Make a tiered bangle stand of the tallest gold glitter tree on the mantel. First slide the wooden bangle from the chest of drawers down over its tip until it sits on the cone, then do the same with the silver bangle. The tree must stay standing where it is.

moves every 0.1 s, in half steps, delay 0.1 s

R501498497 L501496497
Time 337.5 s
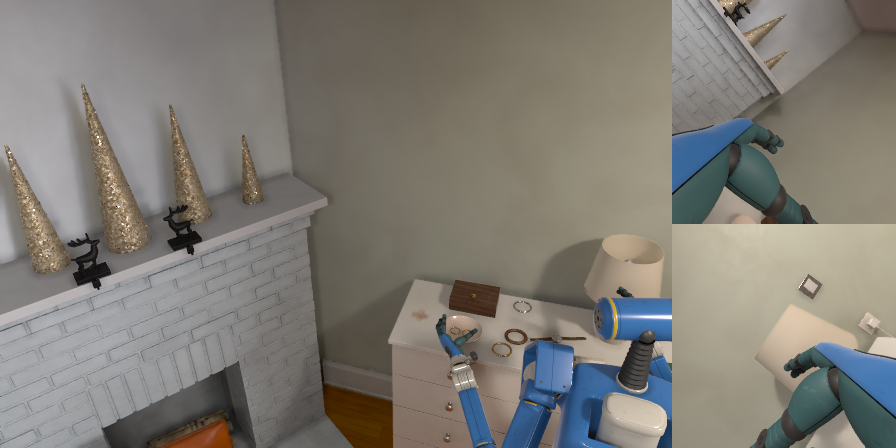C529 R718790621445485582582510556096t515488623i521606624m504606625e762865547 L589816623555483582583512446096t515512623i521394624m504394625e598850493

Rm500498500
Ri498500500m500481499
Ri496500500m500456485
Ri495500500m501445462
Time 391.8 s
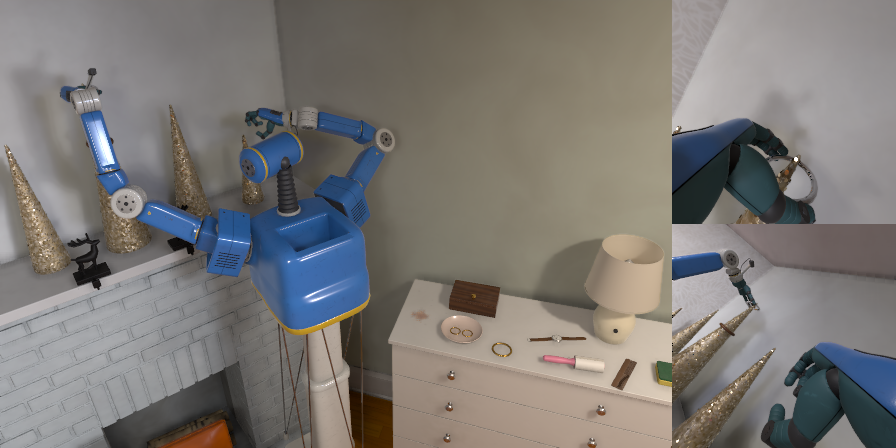C529 R410661728426565519437424516017t517524606i517569608m507544574e528688748 L282610696506527596599507492071t515497624i521413625m504409625e324678628

L497576509470506503500
L499566509475506502500
L501552508484504501500
L499530504490502501500
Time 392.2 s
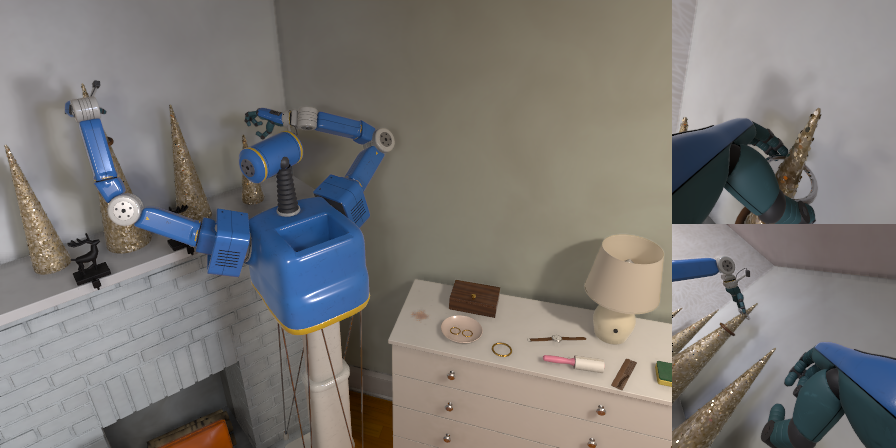C529 R410661728426565519437424516017t517524606i517569608m507544574e528688748 L281624697509544589599507486071t515497624i521413625m504409625e321683625

hold
L501502504
hold
L500504506
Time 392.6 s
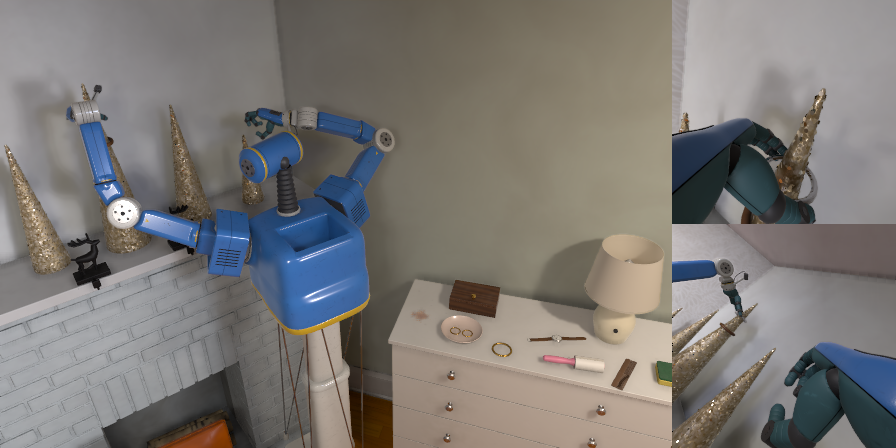C529 R410661728426565519437424516017t517524606i517569608m507544574e528688748 L281630696510549586599507484071t515497624i521413625m504409625e321684624

L498520507501500502500
L498540507e495528451
L498554507501500504500e496534436
L497558505e502532432
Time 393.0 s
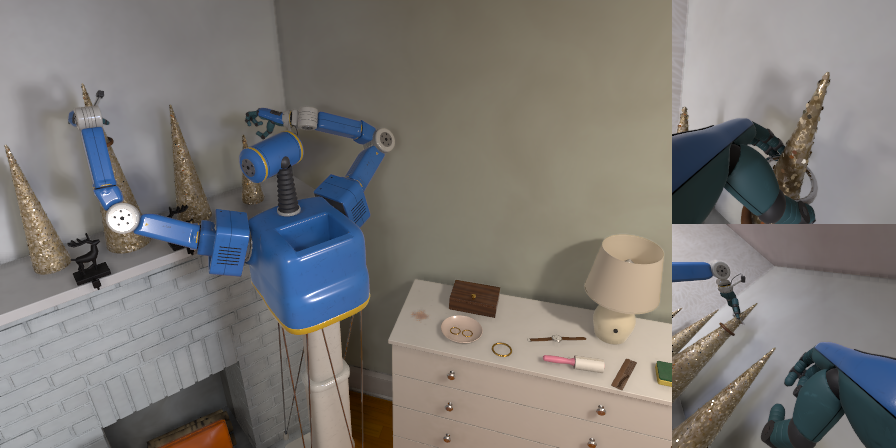C529 R410661728426565519437424516017t517524606i517569608m507544574e528688748 L281635697510549587598508484071t515497624i521413625m504409625e320687620

L497554503501502502500
L499548504
L502536506
L502524508
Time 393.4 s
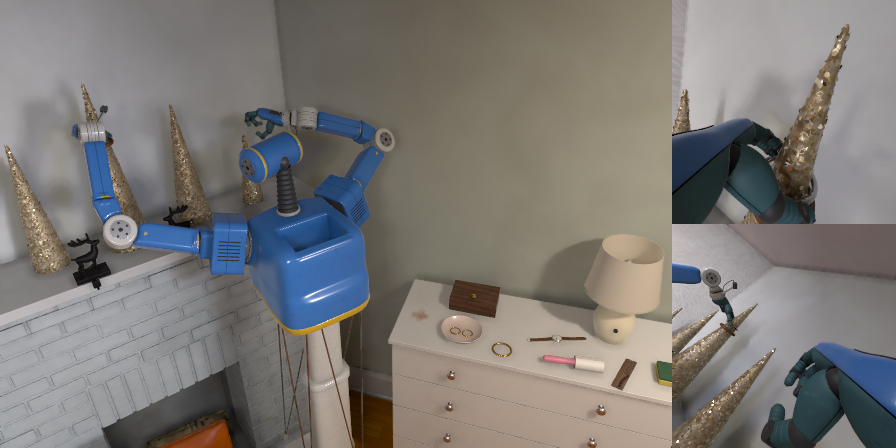C529 R410661727426565519437424515017t517524606i517569608m507544574e528688748 L280646697509549587598510484071t515497624i521413625m504409625e320693608

L502512508
hold
hold
hold
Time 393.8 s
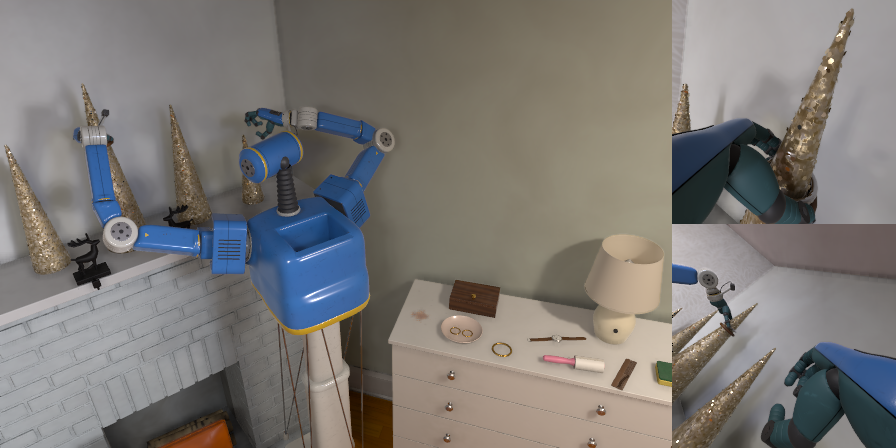C529 R410661728426565519437424516017t517524606i517569608m507544574e528688748 L281648697509549587598510484071t515497624i521413625m504409625e321693605

Lt499496500m501503500
Lt500499500i500501500m500501500
Lt500501500i500499500m500499500
Lt500503500i500496500m500497500
Lt500505500i500494500m500495500
L500502506t500508500i500488500m500491500
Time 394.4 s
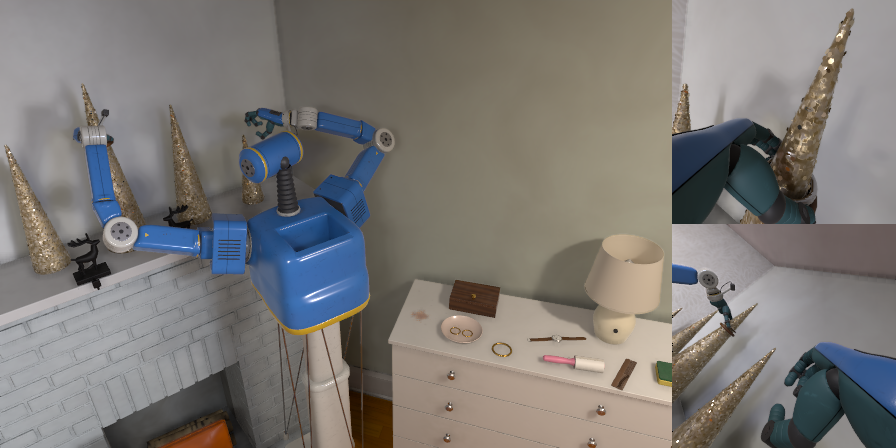C529 R410661728426565519437424516017t517524606i517569608m507544574e528688748 L281648697510549587598510484074t515499624i521412625m504408625e321693605

Lt500505500i500492500m500495500
hold
hold
Lt500499500
L501500502t500505500i500495500m500495501
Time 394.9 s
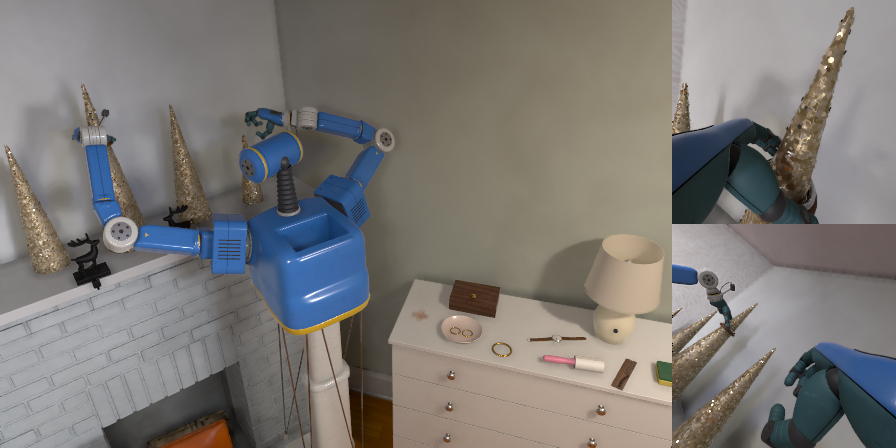C529 R410661728426565519437424516017t517524606i517569608m507544574e528688748 L281649697510549587598510484089t515506624i521401625m504401625e321693605

L500496494i500494499m500495500
L498492482m500496500
L496488468i500499500
L494484454
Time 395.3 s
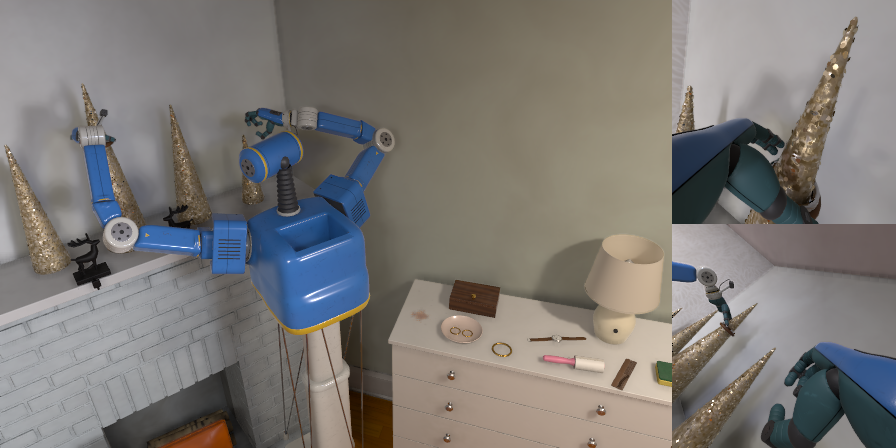C529 R410661728426565519437424516017t517524606i517569608m507544574e528688748 L280647694510549587598510484096t515510623i521396625m504396625e322693604

L492478435
L490472417
L489472407
L489476407500500500500
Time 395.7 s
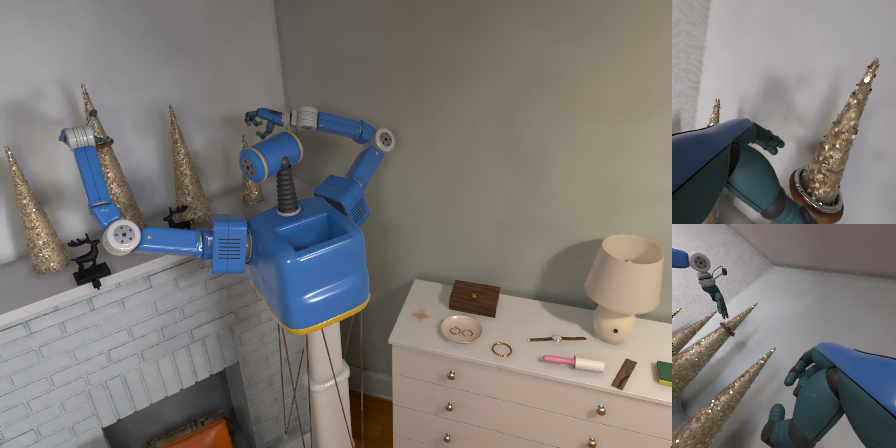C529 R410661728426565519437424516017t517524606i517569608m507544574e528688748 L278642678510549587598510484096t515511623i521396625m504396625e325691597

L489480407
L491484411
L492488429
L493492452
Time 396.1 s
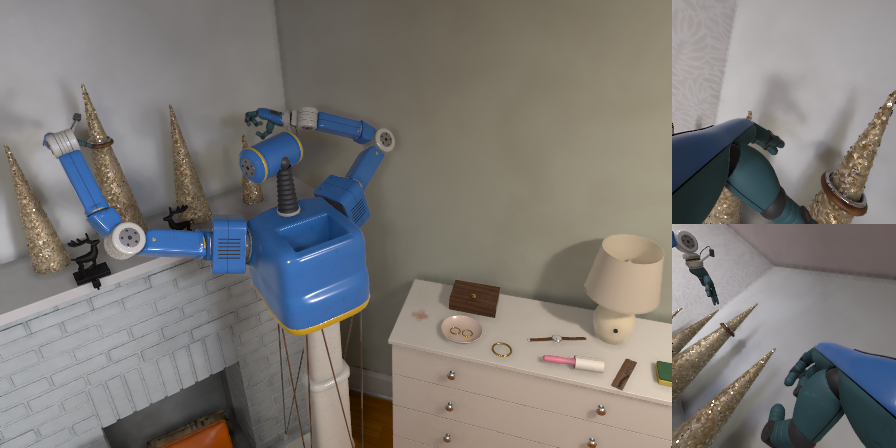C529 R410661727426565519437424516017t517524606i517569608m507544574e528688748 L276638658510548587598510484096t515511623i521396625m504396625e332689588

L496496480
hold
L501500508
hold
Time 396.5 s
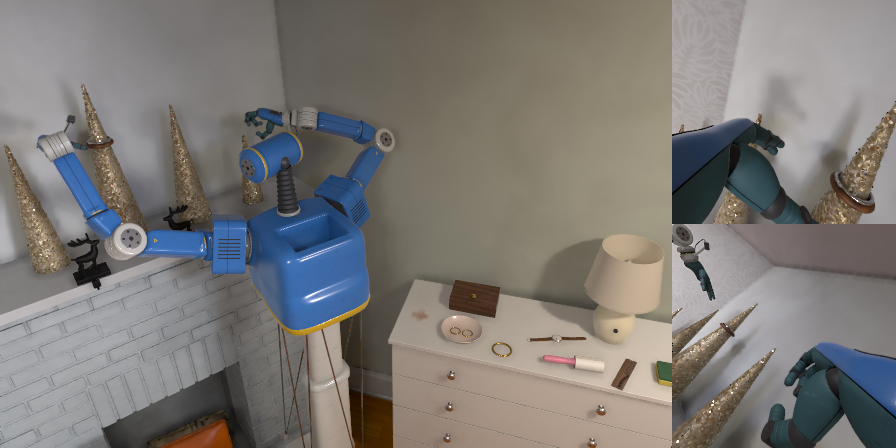C529 R410661727426565519437424516017t517524606i517569608m507544574e528688748 L276638653510548587598510484096t515511623i521396625m504396625e333688586

hold
hold
hold
hold
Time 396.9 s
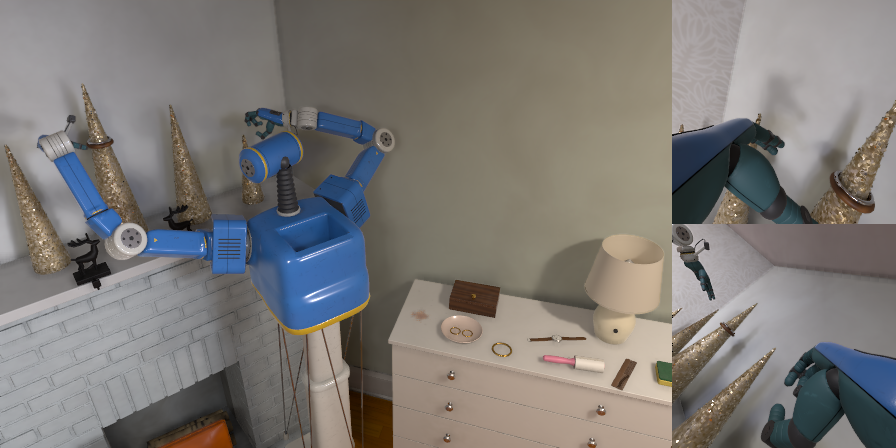C529 R410661728426565519437424516017t517524606i517569608m507544574e528688748 L276638653510549587598510484096t515511623i521396625m504396625e333688586

hold
hold
hold
hold
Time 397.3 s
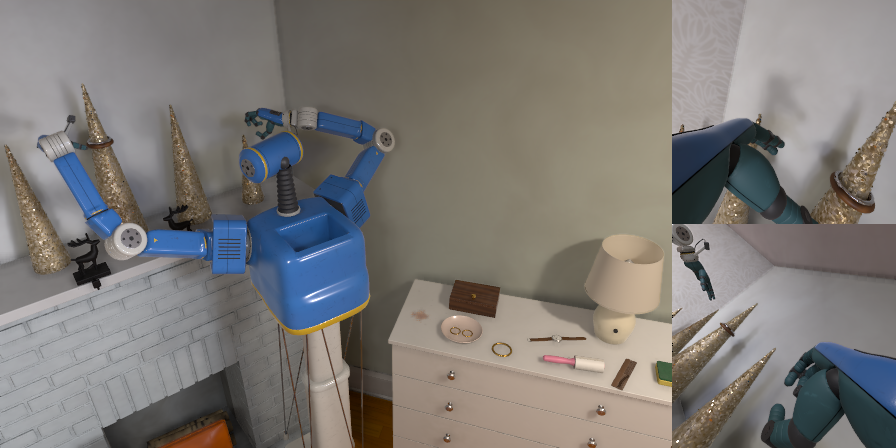C529 R410661728426565519437424516017t517524606i517569608m507544574e528688748 L276638653510549587598510484096t515511623i521396625m504396625e333688586

hold
hold
hold
hold
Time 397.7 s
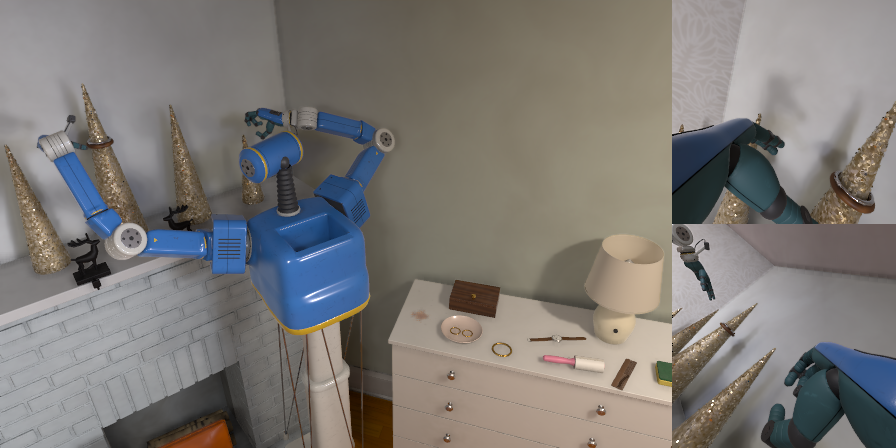C529 R410661728426565519437424516017t517524606i517569608m507544574e528688748 L276638653510549587598510484096t515511623i521396625m504396625e333688586

done
